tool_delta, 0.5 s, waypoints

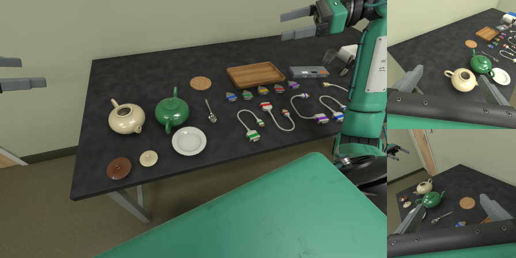R 257 203 519, -90 34 26, 27 -1 96, 110. L -389 235 348, 51 47 72, 80 4 -60, 110. Camera 508, 0 79 61, 100 0 0

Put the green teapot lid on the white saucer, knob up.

R500500500 L519513506503498497444
